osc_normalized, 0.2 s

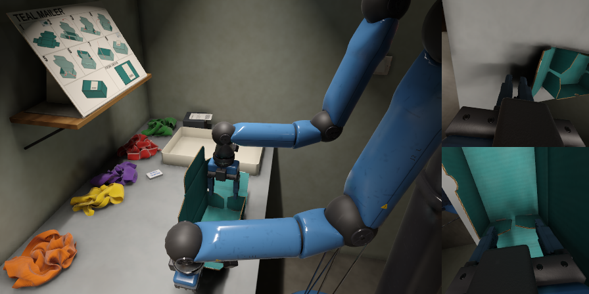R 477 -106 898, -1 0 -100, 100 -7 -1, 74. L 488 245 898, 4 -37 -93, -5 -93 37, 14. Base. Camera 338 738 1548, 15 -86 -48, -98 -18 1

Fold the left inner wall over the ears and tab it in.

[0.000, 0.000, 0.000, 0.000, 0.000, 0.000, -0.57, -0.010, -0.110, -0.023, -0.008, 0.002, 0.001, 0.69, 0.000, 0.000, 0.000]
